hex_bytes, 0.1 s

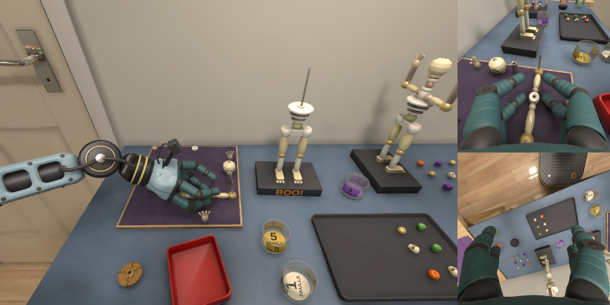R 375 105 127, 0 100 0, -94 0 34, 112, tips 19 -66 131, 19 66 131, -19 66 131, -19 -66 131. L -45 367 345, 85 51 15, 18 0 -98, 27, tips 19 21 131, 19 -21 131, -19 -21 131, -19 21 131. Base. Head 20 37. Camera 403, 0 61 80, 100 0 0

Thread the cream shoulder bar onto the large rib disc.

800800800800800800000800800800800800800800800800800800800800800800800800800DD1800800800800800800800800800800800800800800800800800
